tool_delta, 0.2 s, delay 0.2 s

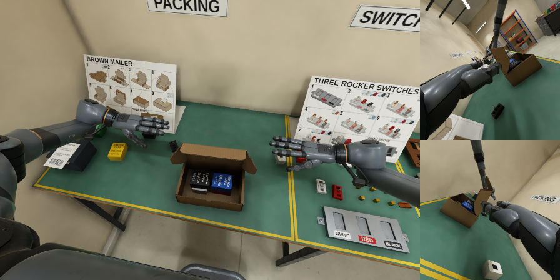R 283 583 351, -49 86 14, -83 -51 22, 47, tips 71 87 86, 34 145 94, 6 157 97, -22 147 93. L -235 581 457, 50 87 -4, -86 50 12, 51, tips 74 -82 89, 34 -145 94, 6 -155 100, -21 -141 101. Base. Head 10 52. Camera 1514, 0 79 62, 100 0 0

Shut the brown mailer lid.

R505514509501503499501t500499500i500501498m500500500r500500500 L509490506500500498495t498495497i500499498m500499498r499493492 B500500500
